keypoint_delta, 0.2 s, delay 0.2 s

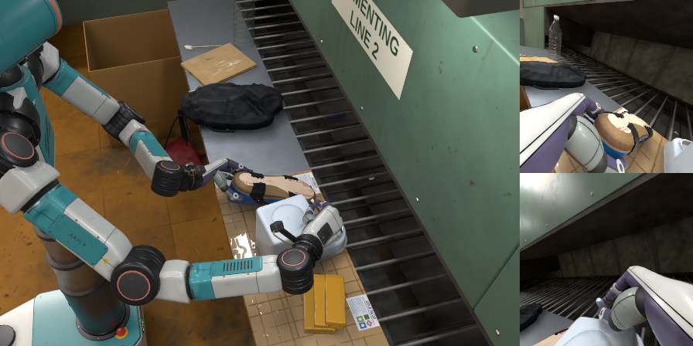R 136 931 728, -14 51 85, 88 -34 35, 0, tips 13 41 122, 17 59 122, 7 34 75, -8 29 67, -17 31 59. L -37 1026 874, 80 57 -19, -24 0 -97, 71, tips 15 -5 122, 21 -95 122, 4 -87 123, -12 -84 120, -28 -85 106. Camera 1107, 0 75 67, 100 -1 0

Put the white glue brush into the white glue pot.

R496502498497501501505497504t500508497i501496499m500499499r499500498l500500500 L500500500503500514496500485t503483499i499515502m501503500r500501500l500500500
